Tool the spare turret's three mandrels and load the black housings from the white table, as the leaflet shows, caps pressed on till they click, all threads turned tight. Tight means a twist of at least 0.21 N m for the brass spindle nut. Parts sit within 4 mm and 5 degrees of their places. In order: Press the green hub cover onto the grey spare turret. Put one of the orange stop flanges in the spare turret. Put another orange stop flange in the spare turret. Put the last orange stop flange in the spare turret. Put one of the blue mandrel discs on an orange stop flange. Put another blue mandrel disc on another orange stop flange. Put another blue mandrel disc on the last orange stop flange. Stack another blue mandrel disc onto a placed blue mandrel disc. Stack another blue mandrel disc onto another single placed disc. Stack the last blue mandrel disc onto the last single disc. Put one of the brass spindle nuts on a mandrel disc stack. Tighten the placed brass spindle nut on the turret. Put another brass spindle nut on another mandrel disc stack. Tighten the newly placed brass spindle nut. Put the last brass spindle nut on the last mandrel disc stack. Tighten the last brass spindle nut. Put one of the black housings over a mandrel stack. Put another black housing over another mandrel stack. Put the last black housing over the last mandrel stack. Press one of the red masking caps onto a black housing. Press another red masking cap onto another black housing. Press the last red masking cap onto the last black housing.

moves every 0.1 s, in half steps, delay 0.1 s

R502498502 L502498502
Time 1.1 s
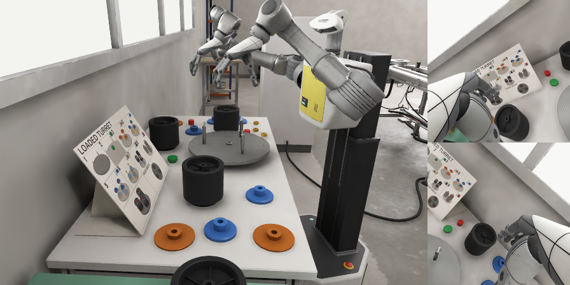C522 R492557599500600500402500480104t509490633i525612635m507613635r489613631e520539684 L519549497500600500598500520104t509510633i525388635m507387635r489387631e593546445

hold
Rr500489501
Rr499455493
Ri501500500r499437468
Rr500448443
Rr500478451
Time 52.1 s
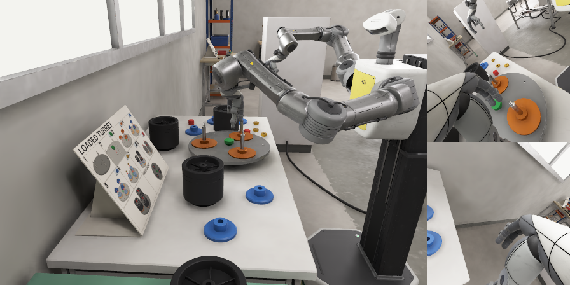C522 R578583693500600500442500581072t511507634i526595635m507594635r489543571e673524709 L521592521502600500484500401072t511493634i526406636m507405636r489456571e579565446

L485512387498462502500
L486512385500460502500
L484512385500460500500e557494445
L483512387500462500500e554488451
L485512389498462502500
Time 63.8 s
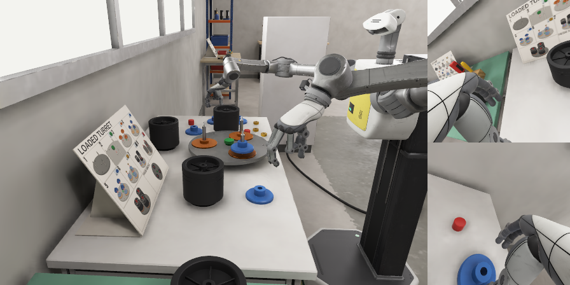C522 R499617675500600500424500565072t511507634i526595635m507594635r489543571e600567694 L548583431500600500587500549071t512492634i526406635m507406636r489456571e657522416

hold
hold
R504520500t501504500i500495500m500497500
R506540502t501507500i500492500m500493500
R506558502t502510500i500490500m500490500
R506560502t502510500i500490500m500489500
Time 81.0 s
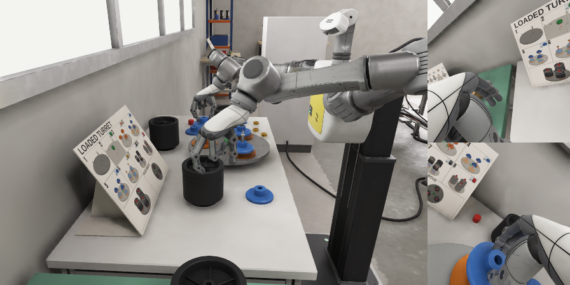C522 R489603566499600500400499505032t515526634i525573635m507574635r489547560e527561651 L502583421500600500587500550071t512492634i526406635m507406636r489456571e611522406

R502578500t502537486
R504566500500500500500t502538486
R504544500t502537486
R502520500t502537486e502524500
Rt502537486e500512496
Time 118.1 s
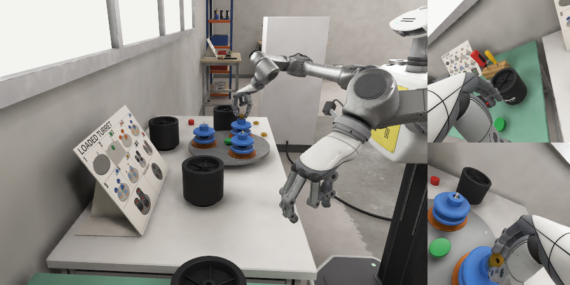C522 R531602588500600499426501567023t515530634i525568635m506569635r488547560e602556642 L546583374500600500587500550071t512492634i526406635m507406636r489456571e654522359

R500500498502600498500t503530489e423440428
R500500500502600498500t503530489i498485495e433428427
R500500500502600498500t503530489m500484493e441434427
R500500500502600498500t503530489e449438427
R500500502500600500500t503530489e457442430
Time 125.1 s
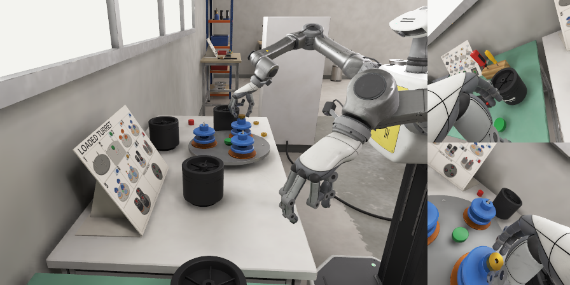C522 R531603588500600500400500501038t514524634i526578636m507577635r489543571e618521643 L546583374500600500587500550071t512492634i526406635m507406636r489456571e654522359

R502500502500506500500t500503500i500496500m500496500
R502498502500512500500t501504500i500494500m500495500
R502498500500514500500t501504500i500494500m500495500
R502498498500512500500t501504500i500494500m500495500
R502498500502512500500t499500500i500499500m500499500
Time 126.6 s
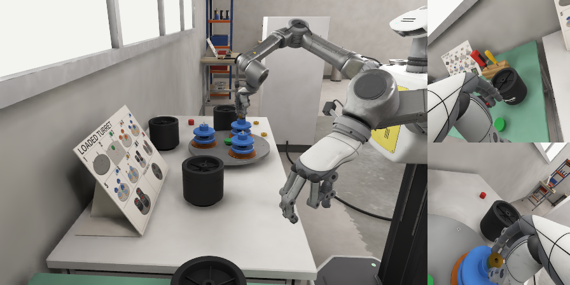C522 R531603588500600499490501599023t515529634i526568635m506569635r489545563e590517618 L546583374500600500587500550071t512492634i526406635m507406636r489456571e654522359

R500500502500612500500t501517496i498493498m500494498
R500500502500610500500t500515496i499493498r500501499e458540464
R502500502500610500500t500514496i499493498r500501499e466526464
R502500502500610500500t500513497i499494498m501494498
R502500502500612500500t500514497i498493498e482534493
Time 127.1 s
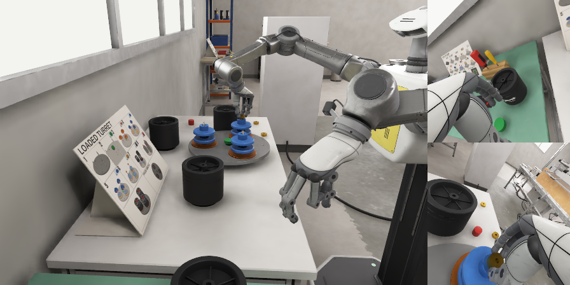C522 R531603588499600501578500562024t515530634i526569635m506570635r489546560e581525610 L546583374500600500587500550071t512492634i526406635m507406636r489456571e654521360

R502500504498612500500t500515496i498492497m500492497
R502500504498612500500t500516496
R502500504498612500500t500515496
R502500504498612500500t500516496i499491498
R502500502498612502500t500517495m500491497
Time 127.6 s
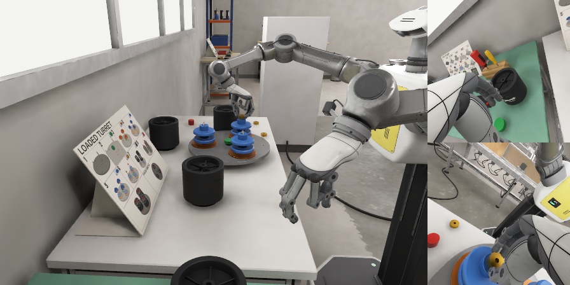C522 R531603588500600501595500467024t515530634i526570635m506571635r489546560e583533618 L546583374500600500587500550071t512492634i526406635m507406636r489456571e654521360

R502500502498612502500t500517495
R504500502498612502500t500516495i498490497
R502500502498612502500t500516495i498491497m500492497
R502500502496612502500t499515495e581484566
R502498504496614502500t499515496i498492498
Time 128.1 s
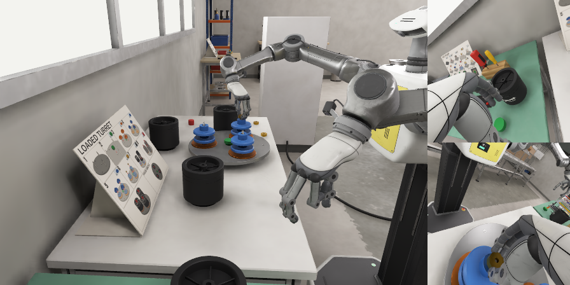C522 R532603588501600501524501403024t515530634i526569635m507570635r489546560e600532636 L546583374500600500587500550071t512492634i526406635m507406636r489456571e654522360

R502498502498612502500t500517495
R502498502498608502500t500519494i498490497m500491497
R502498502498590504500t500519494
R502498502498568504500t500519495
R502498502498538502500t500518495
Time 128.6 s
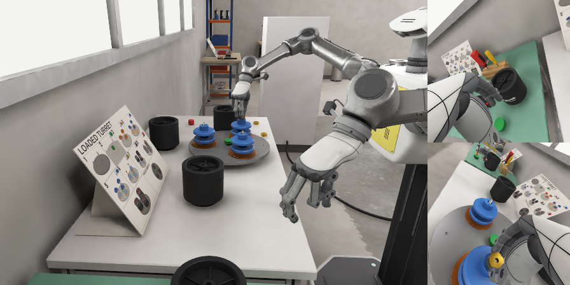C522 R532603588501600500442501418024t515530634i526569635m507570635r489546560e617525644 L546583374500600500587500550071t512492634i526406635m507406636r489456571e654522359

Rt500519495i498491497
R502498502500502502500t500518495
Rt499511497i498494498m499495498
Rt499512497
Rt499510498i499495499
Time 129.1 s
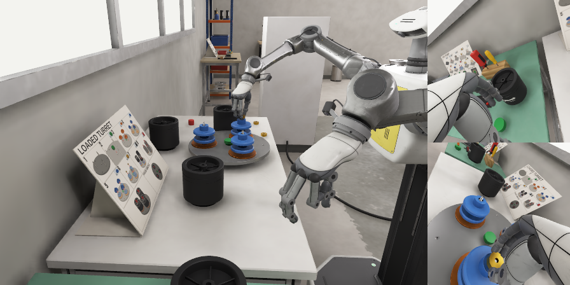C522 R532603588500600500438500422024t515530634i526570635m507570635r489546560e618524644 L546583374500600500587500550071t512492634i526406635m507406636r489456571e654522359

R500498502500494500500t500503499i500498499m501498499
R500498502500486500500t500499500i501500500m501500500
R502500502500468500500m501500500
R502500502500448500500i499500500m500501500
R502500500500422500500t500499500i499500500m500501500e447526479
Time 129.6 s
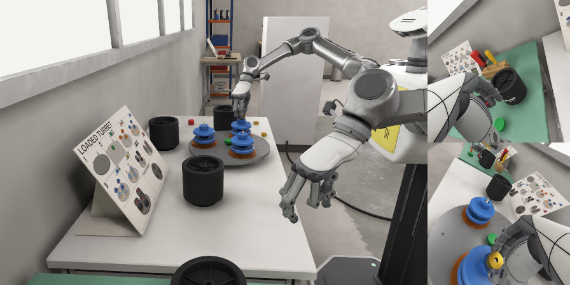C522 R531603588500600500457500410028t515528634i527571636m508572635r489546560e615528644 L546583374500600500587500550071t512492634i526406635m507406636r489456571e654522359

R504500500500400500500t500497500i499502500m500503500
R502498500500390500500t500498500
R502498502500388498500i500501499
R502498500502388498500
R502500500502386498500e412510418
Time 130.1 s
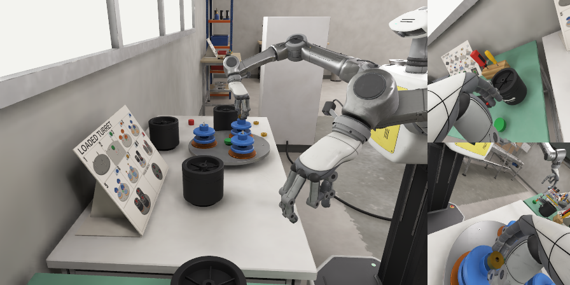C522 R531603588499600499549499413032t515526634i526573635m507575635r489546560e595535632 L546583374500600500587500550071t512492634i526406635m507406636r489456571e654522360

R502500500504386498500m500499500
R500498498504386500500i500501501m500500499r500499503
R500498498504386500500r500498504
R502496500504386500500i500501500m500501500r500499506
R502496502504388500500r500499506
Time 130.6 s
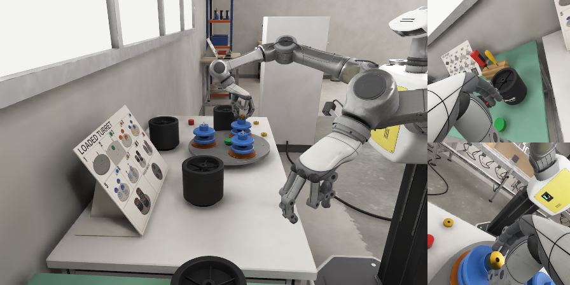C522 R531603588500600498600500497033t515526634i526574636m507575635r489544564e581533616 L546583374500600500587500550071t512492634i526406635m507406636r489456571e654521360

R502496502504386500500m499500501r500499506e486464457
R502498500504386500500
R502498500504386502500i499500500r500500502
R502498502504386502500r500500501
R500496504502386502500r500500501e527454511
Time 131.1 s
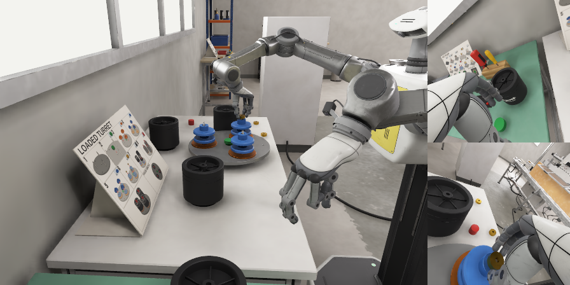C522 R531603588501600499555500584033t515526634i525575635m507575636r489544571e583523612 L546583374500600500587500550071t512492634i526406635m507406636r489456571e654522360

R500496502502386502500
R502496502500386502500
R502498500500386502500
R502496500500388502500
R502498500500388502500e571490569
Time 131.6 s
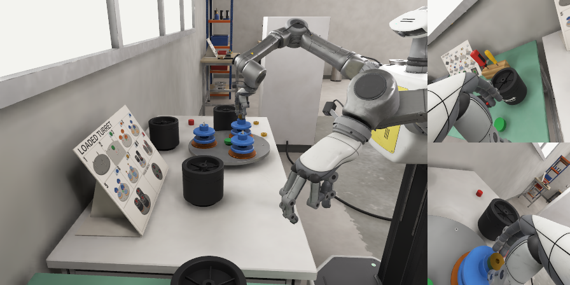C522 R531603588501600500457500590033t515526634i525575635m506575636r489544571e595516623 L546583374500600500587500550071t512492634i526406635m507406636r489456571e654522360

R504496500498386502500
R504496500498386502500
R504498502496390504500e581522570
R502498502496408504500
R502496502496432504500
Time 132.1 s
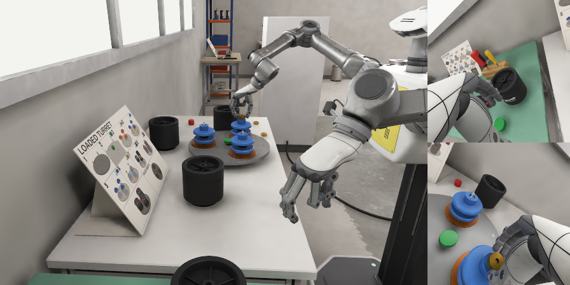C522 R531603588501600501401501516033t515526634i525575635m506575636r489544571e614519640 L546583374500600500587500550071t512492634i526406635m507406636r489456571e654522359

R502498502496462502500
hold
hold
hold
hold
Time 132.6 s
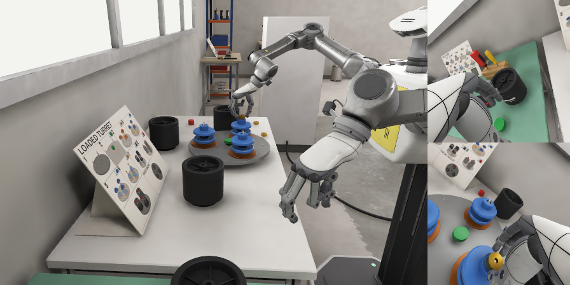C522 R531603588500600500400500499033t515526634i525575635m506575636r489544571e618521642 L546583374500600500587500550071t512492634i526406635m507406636r489456571e654522359

R502498500500506502500t500501500m500498499
R502498500500512502500t501504500i500496500m500494499
R502498500500512500500m500495500
R502498500500512500500t500499500i500496500m500496500
R502498500500512500500t500505499i500499500
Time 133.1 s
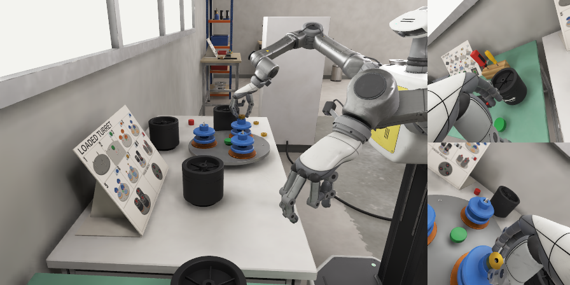C522 R531603588500600500400500508028t515527634i525571635m506570635r489544571e617520642 L546583374500600500587500550071t512492634i526406635m507406636r489456571e654522359

R502498500500516500500t502520495i499493498m500492497r500500498
R502498500500532500500t503532489i498486496m500486494r500500497
R500498500500550500500t503533488i498485495m499485493r500500497
R500498500500578500500t503531488i498484495m499485493r500500497e440476447
R498498500502600500500t503529490i498486495m499486494r500500497
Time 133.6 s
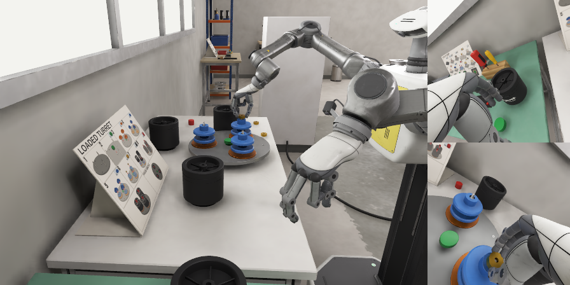C522 R532603588500600499410501544023t515530634i525569635m506568634r489544568e610517636 L546583374500600500587500550071t512492634i526406635m507406636r489456571e654522359

R498498500502610498500t502526491i498488496m500488495r500500497
R498498500502612498500t502523493i499490497m500490496r500501497
R500498500502612500500t501521494i499492498m500492497r500501497e422504420
R500498502502612500500t501519494i499493498m500493497r500501497
R498498502502614498500t501517495r500501497
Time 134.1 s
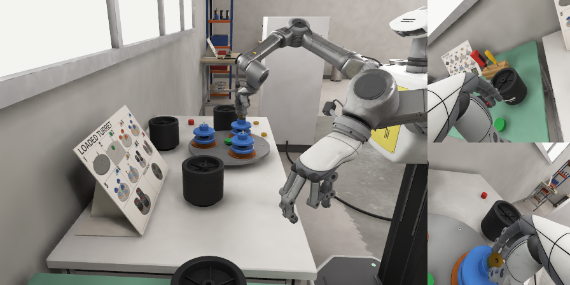C522 R532603588499600499488501599023t515529634i526569635m506568635r489545563e591516618 L546583374500600500587500550071t512492634i526406635m507406636r489456571e654522359

R498498502502614498500t501516496i499494499m500493498
R500498502500612500500t500516496i499494498r500501499
R500498504500612500500t500516496i499493498m500492497r500501499e465540474
R500500504500612500500t500515496
R500500504500614500500t500515496
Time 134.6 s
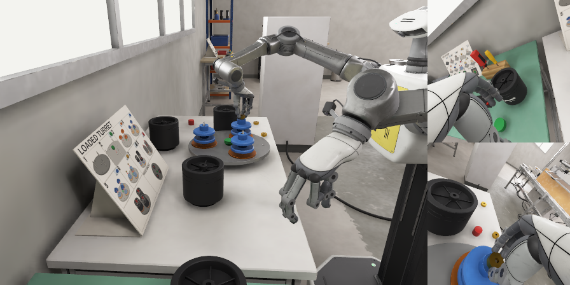C522 R531603588500600500578500562024t515530634i526570635m506570636r489546560e581526610 L546583374500600500587500550071t512492634i526406635m507406636r489456571e654522360

R500500504498612500500t500514496i499493498
R502500504498612500500t500514496
R502498504498614500500t500514497e514530537
R502498504498614500500t500515496i498492498
R502498504498612502500t500516496
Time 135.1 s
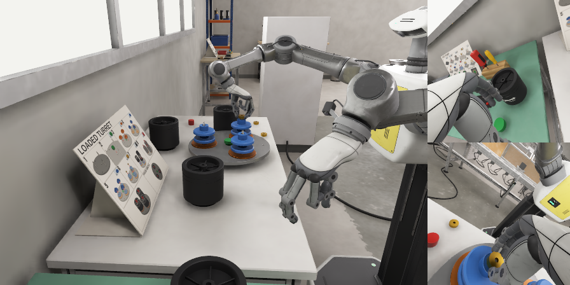C522 R531603588500600501594500467024t515530634i526570635m506570635r489546560e583535619 L546583374500600500587500550071t512492634i526406635m507406636r489456571e654522360

R504500504498612502500t500515496
R504498504498614502500t500515496e565496571
R504498504498614502500t500515496
R502498504498614502500t499514496i499492498
R502498502496614502500t499514496
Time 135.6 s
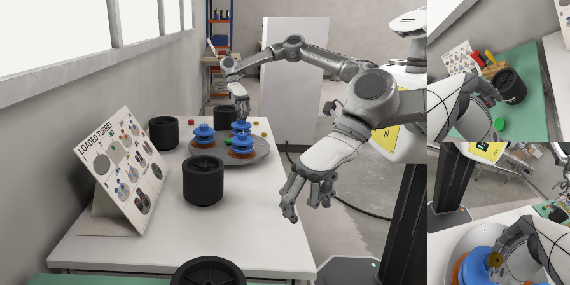C522 R531603588501600502522502402024t515530634i525570635m506569635r489546560e600533636 L546583374500600500587500550071t512492634i526406635m507406636r489456571e654522360

R502498502496612502500t499514496e584472550
R502498502498610504500t499515496
R502498502498592504500t499515496i499493498
R502498502498568504500t499515496
R502498502498538502500t499515496
